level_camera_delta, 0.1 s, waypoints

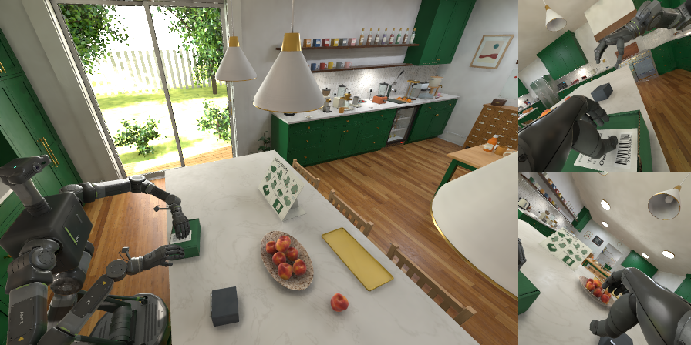R -389 832 627, 55 77 33, 66 -64 40, 62, tips 15 8 125, 21 85 126, 4 85 125, -12 86 122, -27 88 109. L -464 944 848, 10 85 -51, -59 47 66, 29, tips 20 -26 124, 21 -70 125, 4 -70 126, -12 -70 122, -27 -72 109. Base. Camera 1042, -1 53 85, 100 1 0

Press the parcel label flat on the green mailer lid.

R501500500500500499499t500500500i500500500m500500500r500500500 L501488503501498499533t482527498i500489500m500489500r500489500l500489500 B500500500
